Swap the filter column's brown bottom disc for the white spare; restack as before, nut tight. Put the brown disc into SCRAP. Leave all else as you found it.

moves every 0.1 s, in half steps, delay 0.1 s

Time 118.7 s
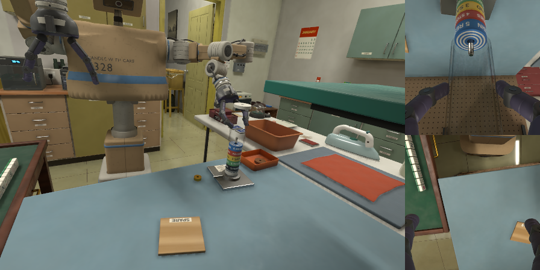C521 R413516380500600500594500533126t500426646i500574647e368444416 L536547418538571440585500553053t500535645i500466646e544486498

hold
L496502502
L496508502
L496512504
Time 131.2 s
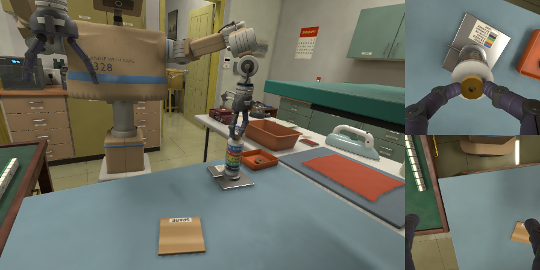C521 R412516380500600500594500533126t500426646i500574647e367444416 L536558417500600499568501574022t500519644i500481645e529473469

L496498504500608500500
L496498504500612500500e493498491
L496498504500610498500e497508492
L495498506500610498500
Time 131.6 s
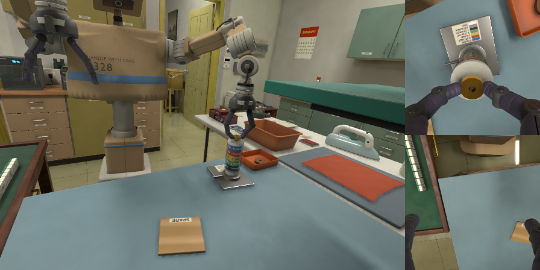C521 R412516380500600500594500533126t500426646i500574647e367444416 L536558417499600500599501516022t500519644i500481645e528470469

L495498506500610500500e497506492
L495498506500612500500
L495498506500612500500e497506492
L495498506500612498500e497508492
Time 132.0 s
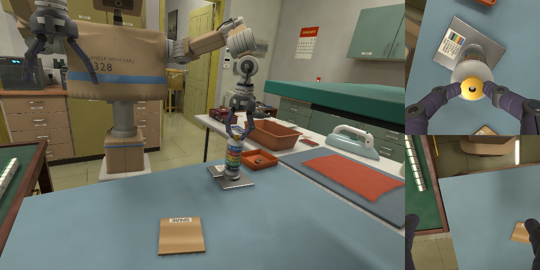C521 R413516380500600500594500534126t500426646i500574647e367444415 L536558417499600500575500434022t500519645i500481645e528470469

L496498504500612498500
L497498506500610500500e497504494
L498498504500610500500e499508494
L498498504500608500500
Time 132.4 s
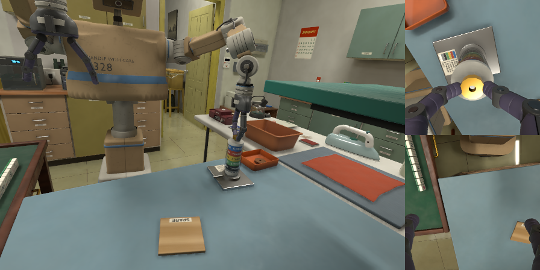C521 R412516380500600500594500533126t500426646i500574647e367444416 L536559417499600500506500400022t500519645i500481645e528470469

L498498504500610498500e495502493
L498498504500608500500
L498498504500610500500e498506496
L498498504500612500500
